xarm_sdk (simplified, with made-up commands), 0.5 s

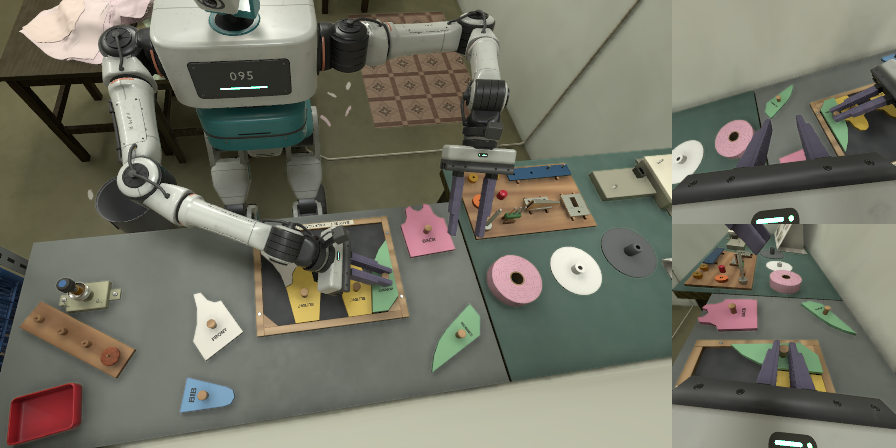R 544 270 44, 14 81 -58, 99 -16 0, 16. L 499 428 157, 75 -13 -65, -17 -98 0, 45. Base. Camera 780 89 805, -44 11 -89, 13 99 5
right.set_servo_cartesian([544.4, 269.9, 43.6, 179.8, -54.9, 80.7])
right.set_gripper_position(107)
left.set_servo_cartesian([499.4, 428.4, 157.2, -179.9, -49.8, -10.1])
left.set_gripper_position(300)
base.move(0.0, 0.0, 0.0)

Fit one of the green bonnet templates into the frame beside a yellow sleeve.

right.set_servo_cartesian([544.2, 270.1, 33.4, 179.8, -54.9, 80.7])
right.set_gripper_position(0)
